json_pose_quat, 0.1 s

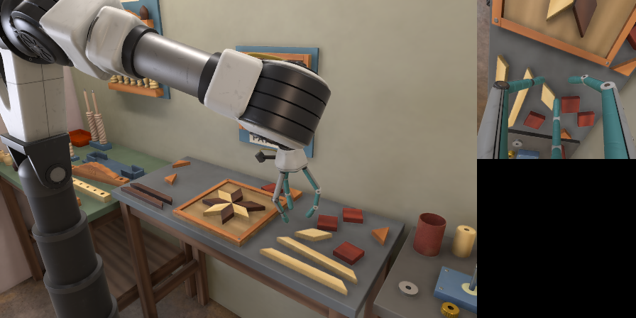R 446 -410 55, 8 -6 -100, 98 -19 9, 57, tips 0 -35 199, 30 18 200, -30 17 200. Base. Camera -253 -787 563, 71 58 -40, 62 -78 -4
{"arm": {"position": [0.446, -0.410, 0.055], "rotation": [0.049, 0.770, 0.636, 0.009], "gripper": 0.057, "thumb": [0.000, -0.035, 0.199], "index": [0.030, 0.018, 0.200], "middle": [-0.030, 0.017, 0.200]}, "base": [0.000, 0.000, 0.000]}

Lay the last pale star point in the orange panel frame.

{"arm": {"position": [0.442, -0.460, 0.045], "rotation": [0.010, 0.831, 0.556, 0.003], "index": [0.031, 0.017, 0.199], "middle": [-0.029, 0.017, 0.200]}}
